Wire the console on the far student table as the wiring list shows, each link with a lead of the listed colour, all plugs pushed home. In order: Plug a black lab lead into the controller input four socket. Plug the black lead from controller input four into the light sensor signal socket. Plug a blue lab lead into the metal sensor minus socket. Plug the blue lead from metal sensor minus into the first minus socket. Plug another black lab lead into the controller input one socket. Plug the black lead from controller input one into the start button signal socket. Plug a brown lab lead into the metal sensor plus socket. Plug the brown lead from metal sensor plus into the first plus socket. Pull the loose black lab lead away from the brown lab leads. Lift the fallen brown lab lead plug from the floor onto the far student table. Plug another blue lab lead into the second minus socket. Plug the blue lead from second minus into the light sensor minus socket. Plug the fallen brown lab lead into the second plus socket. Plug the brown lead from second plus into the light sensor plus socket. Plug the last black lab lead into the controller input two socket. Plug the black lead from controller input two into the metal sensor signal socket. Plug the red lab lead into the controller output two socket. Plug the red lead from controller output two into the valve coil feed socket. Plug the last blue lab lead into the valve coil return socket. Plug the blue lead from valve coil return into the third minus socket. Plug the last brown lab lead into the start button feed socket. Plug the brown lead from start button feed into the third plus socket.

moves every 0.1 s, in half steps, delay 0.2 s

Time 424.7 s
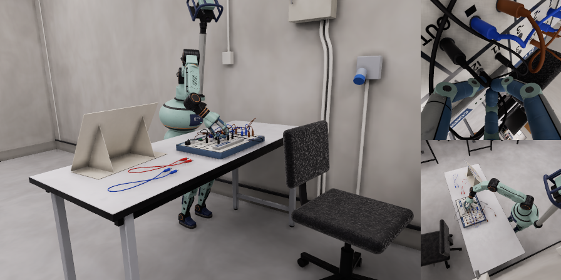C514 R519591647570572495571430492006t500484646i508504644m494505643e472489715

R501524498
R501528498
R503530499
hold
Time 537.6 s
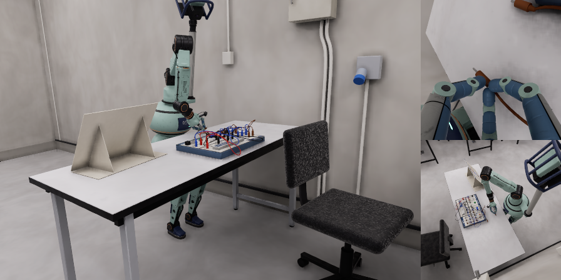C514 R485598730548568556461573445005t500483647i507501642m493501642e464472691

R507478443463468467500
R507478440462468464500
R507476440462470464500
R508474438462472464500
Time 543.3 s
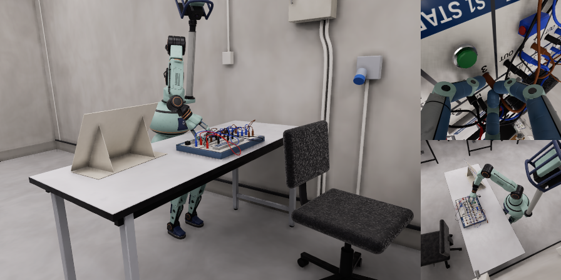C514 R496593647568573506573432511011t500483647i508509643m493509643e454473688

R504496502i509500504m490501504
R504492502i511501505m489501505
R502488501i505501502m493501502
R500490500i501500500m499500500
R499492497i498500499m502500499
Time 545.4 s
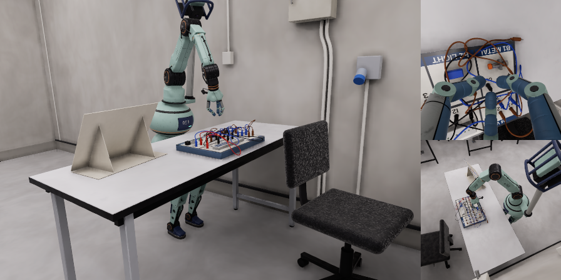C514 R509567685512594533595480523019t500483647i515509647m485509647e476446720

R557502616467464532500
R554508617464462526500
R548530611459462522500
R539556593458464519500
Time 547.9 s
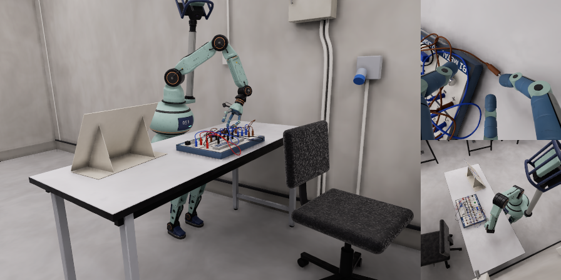C514 R529594731456581461561559553054t500440647i520511647m480511647e517466755

R481538485
R493526496
R500518500
R500512500m499502500
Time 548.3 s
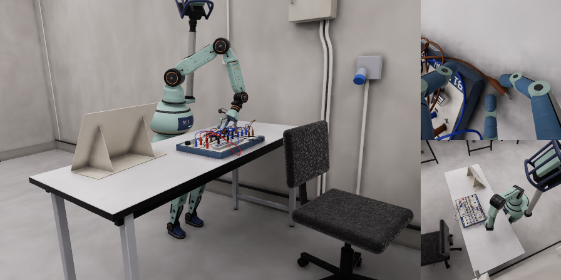C514 R521604724455581462561559553054t500440647i520511647m480511647e520472749

Ri500505501m499506501
Ri501509503m498510503
Ri501513504m497514504
Ri487502501m513502501
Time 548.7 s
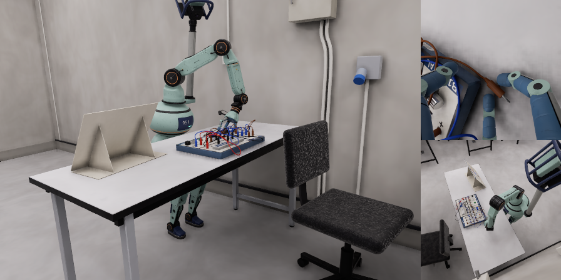C514 R521606725455581462561559553051t500440647i519507645m481507645e521474749

Ri481494491m518494491
Rm518494490
Ri491498494m509497494
Ri490500495m510500495
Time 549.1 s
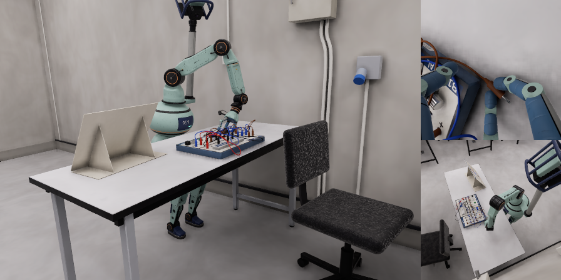C514 R521607725455581462561559553041t500440647i511505644m489506644e521474749

Ri489500495
Ri488499494m511499495
Ri487498493m512498494
hold
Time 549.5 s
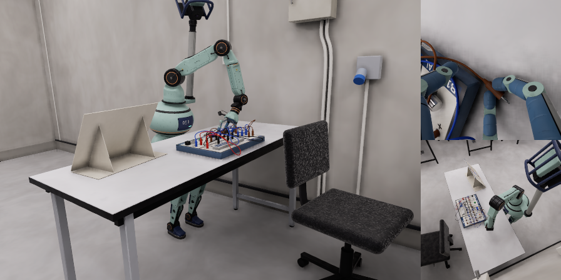C514 R521607724455581462561559553040t500440647i511505643m489505642e521474749

hold
R500496500
R500490500
R500482500
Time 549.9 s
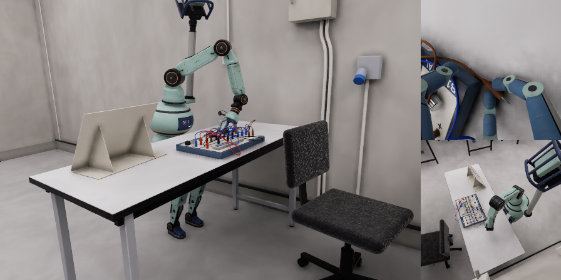C514 R521607724455581462561559553040t500440647i511504643m489504642e521474749

R499474502500498500500
R497456514498490499500
R494444533497478496500
R490458567498460499500
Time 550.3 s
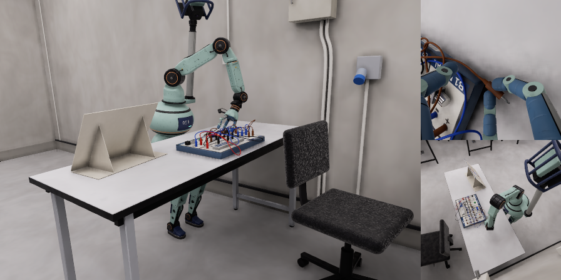C514 R521602725456581461560559554040t500440647i511504643m489504642e519471750

R484486591499446502500
R485516589501448503500
R488536570503458504500
R492546537503476504500
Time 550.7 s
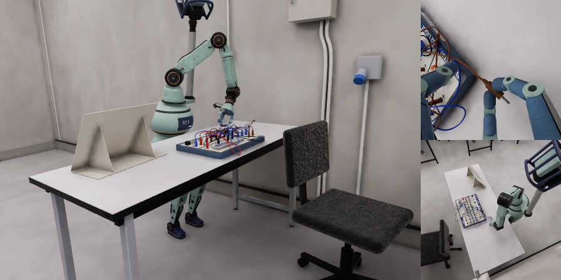C514 R519595737469581450544559567040t500440647i511504643m489504642e515462763

R496544512502492501500
R500526500
R500508500
hold
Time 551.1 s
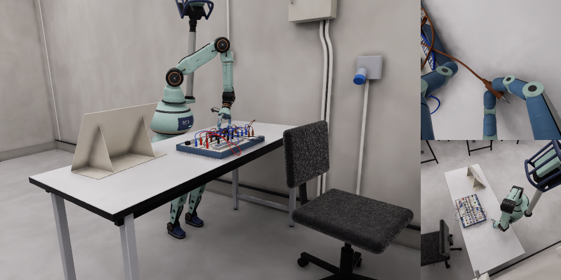C514 R518604747478581445528559575040t500440647i511504643m489504642e520468772

hold
Rt500509500i506505504m494506504
R502502501t500515500
R502502501501502498500t500514500
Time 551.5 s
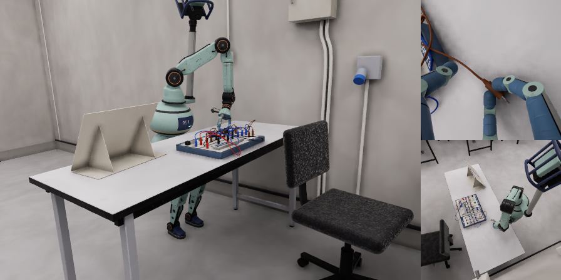C514 R518605747478581445529559576040t500440647i511504643m489504642e520469772

R500500500t500512500
Rt500512500
Rt500512500
R500496500t500512500
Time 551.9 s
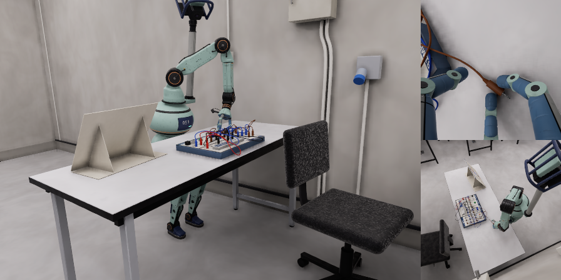C514 R518605747479581446530558576038t500457647i516509646m483510646e520469772

R500492500t500512500
R500486500t500512500
R500478500t500506498i493496496m508495497
R500468500t500504500i502502500m498501500
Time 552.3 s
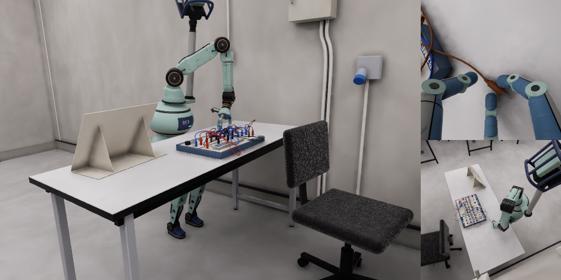C514 R518604747479581446530558576028t500472647i516509646m483510646e520468772

R500464500t500502500
R500478500i505503502
R500494500
hold
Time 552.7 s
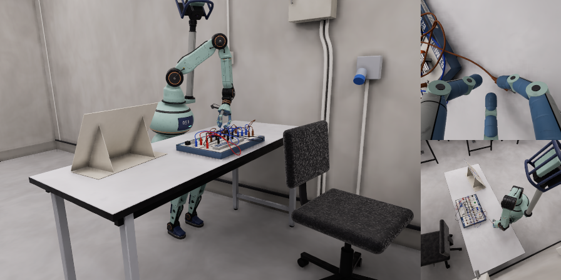C514 R518597747479581446530558576025t500478646i517510646m483510646e516462771

hold
R501478498499524493500t500504500i497498500m503498500
R503458499499550486500
R504452497500562482500
R502454496504560484500t500506498i492495497m507496497
